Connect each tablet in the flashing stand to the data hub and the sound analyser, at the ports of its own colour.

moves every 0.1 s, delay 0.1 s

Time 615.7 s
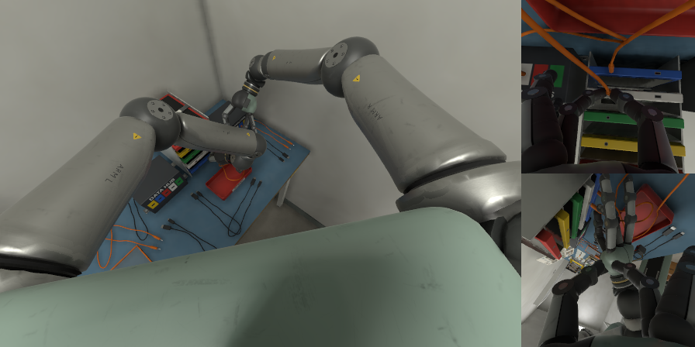C562 R473633372454568443587548487009t500486645i523602630m500513647r477602629e542550337 L452662369442560555432501427002t500511643i523422645m500491646r477422645e450563312

L497499499m500499500
Lt500501500
Lt500501500m500500499
Lt500501500m500500499
hold
hold
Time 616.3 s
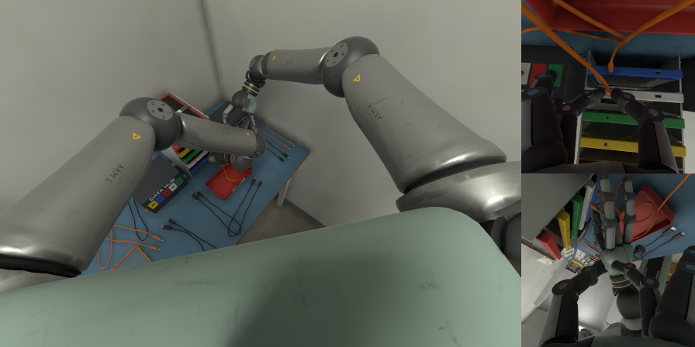C562 R473633372454568443587548487009t500486645i523602630m500513647r477602629e543550336 L451662369442560555432501427007t500513644i523422645m500488646r477422645e450563312

L501497498
L503494497t500501501i500475484m500500501r500475484
L506491494496500496500t500498501m500503501
L508491491493499492500i500480486
L509493489492498491500t500496500m500505500
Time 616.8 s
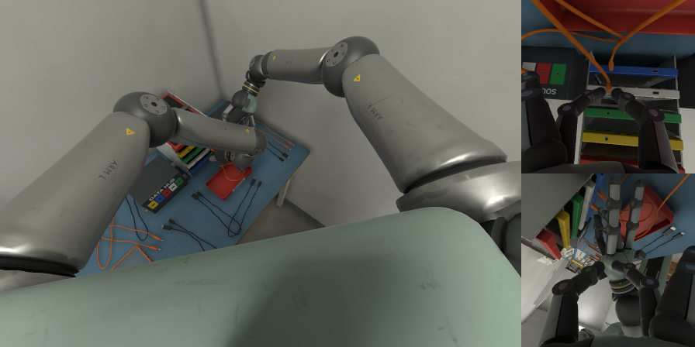C562 R473633372454568443587548487009t500486645i523602630m500513647r477602629e542550336 L453659367444564552432500426006t500513645i523401633m500489647r477401633e448561313

L510497487490498490500t500496500m500505500r500498498
L508501491490498489500t500496500m500505500
L504505495491498489500t500496500
L500507498t500499500m500502499
L498508500498500498500t500493497i500502502m500512494r500502502
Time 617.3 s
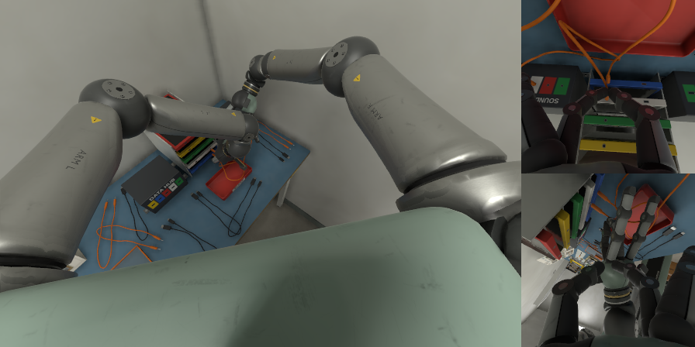C562 R473633372454568443587548487009t500486645i523602630m500513647r477602629e543550337 L458660363456581538435501424000t500509645i523398629m500494647r477398629e439555314

L497505501t500487494i500506505m500521489r500506505
L495501502t500483492i500506505m500526485
L493500503t500484492i500506505r500506505
L490500505i500506505r500506505
L489499506i500507505r500507505
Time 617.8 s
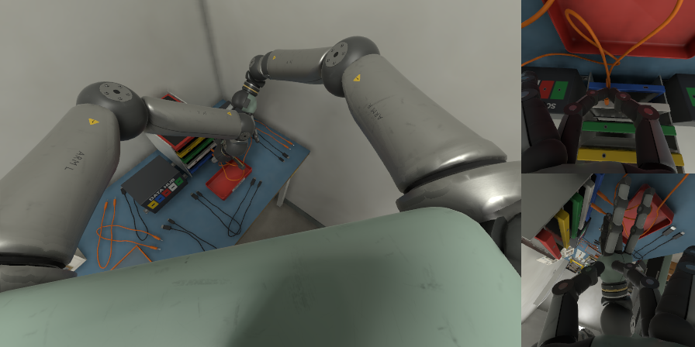C562 R473633372454568443587548487009t500486645i523602630m500513647r477602629e542550337 L456662364457582537435500424000t500508644i523404634m500496646r477404634e436556313

L488497506i500507505r500507505
L486497508i500507504
L484497509i500507504r500506503
L484497508i500506503
L485498508i500506503r500504502
